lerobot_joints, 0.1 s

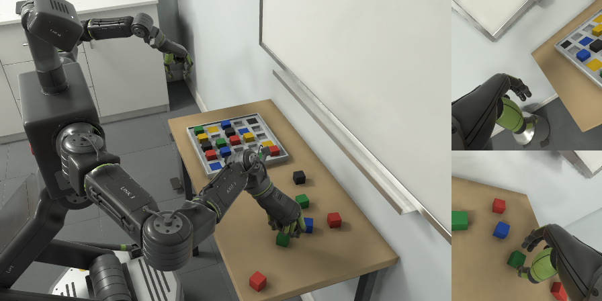R joints 79 74 -86 113 48 -84 91, 465 -415 813, 0 1 -100, 67 -74 0, 35, tips 15 21 125, 24 71 125, 7 71 125, -10 40 65, -21 39 59. L joints 96 82 -86 121 75 -68 37, 441 338 913, 0 0 -100, -100 9 0, 37, tips 15 -21 124, 23 -73 125, 6 -73 125, -10 -41 66, -21 -39 59. Torso joints 296. Base. Camera 45 -1077 1669, 30 74 -61, 92 -40 -3
{"right_j1.pos": 79.3, "right_j2.pos": 74.3, "right_j3.pos": -86.2, "right_j4.pos": 113.4, "right_j5.pos": 47.8, "right_j6.pos": -83.9, "right_j7.pos": 90.8, "right_grip.pos": 36, "right_thumb_x.pos": 14.6, "right_thumb_y.pos": 21.4, "right_thumb_z.pos": 124.6, "right_index_x.pos": 23.7, "right_index_y.pos": 71.2, "right_index_z.pos": 125.0, "right_middle_x.pos": 6.9, "right_middle_y.pos": 71.4, "right_middle_z.pos": 124.8, "right_ring_x.pos": -9.7, "right_ring_y.pos": 39.9, "right_ring_z.pos": 65.5, "right_little_x.pos": -21.0, "right_little_y.pos": 38.7, "right_little_z.pos": 59.4, "left_j1.pos": 96.4, "left_j2.pos": 82.4, "left_j3.pos": -85.8, "left_j4.pos": 121.1, "left_j5.pos": 75.0, "left_j6.pos": -67.9, "left_j7.pos": 36.6, "left_grip.pos": 39, "left_thumb_x.pos": 15.0, "left_thumb_y.pos": -20.7, "left_thumb_z.pos": 124.1, "left_index_x.pos": 23.4, "left_index_y.pos": -72.9, "left_index_z.pos": 125.0, "left_middle_x.pos": 6.2, "left_middle_y.pos": -72.8, "left_middle_z.pos": 125.4, "left_ring_x.pos": -9.8, "left_ring_y.pos": -40.6, "left_ring_z.pos": 66.1, "left_little_x.pos": -21.4, "left_little_y.pos": -39.3, "left_little_z.pos": 59.1, "t1.pos": 296.0, "forward.pos": 0.0, "left.pos": 0.0, "turn_left.pos": 0.0}

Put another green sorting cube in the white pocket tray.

{"right_j1.pos": 79.1, "right_j2.pos": 74.0, "right_j3.pos": -86.4, "right_j4.pos": 113.6, "right_j5.pos": 47.4, "right_j6.pos": -84.2, "right_j7.pos": 91.1, "right_grip.pos": 38, "right_thumb_x.pos": 14.7, "right_thumb_y.pos": 19.9, "right_thumb_z.pos": 124.7, "right_index_x.pos": 23.6, "right_index_y.pos": 73.3, "right_index_z.pos": 125.5, "right_middle_x.pos": 6.4, "right_middle_y.pos": 73.4, "right_middle_z.pos": 125.2, "right_ring_x.pos": -9.7, "right_ring_y.pos": 40.0, "right_ring_z.pos": 65.7, "right_little_x.pos": -20.7, "right_little_y.pos": 38.7, "right_little_z.pos": 59.4, "left_j1.pos": 96.4, "left_j2.pos": 82.4, "left_j3.pos": -85.8, "left_j4.pos": 121.1, "left_j5.pos": 75.0, "left_j6.pos": -67.9, "left_j7.pos": 36.6, "left_grip.pos": 38, "left_thumb_x.pos": 15.2, "left_thumb_y.pos": -20.5, "left_thumb_z.pos": 124.1, "left_index_x.pos": 23.4, "left_index_y.pos": -72.5, "left_index_z.pos": 124.9, "left_middle_x.pos": 6.1, "left_middle_y.pos": -72.7, "left_middle_z.pos": 125.4, "left_ring_x.pos": -9.8, "left_ring_y.pos": -40.6, "left_ring_z.pos": 66.2, "left_little_x.pos": -21.3, "left_little_y.pos": -39.5, "left_little_z.pos": 59.1, "t1.pos": 296.0, "forward.pos": -0.3, "left.pos": -0.2, "turn_left.pos": 0.0}
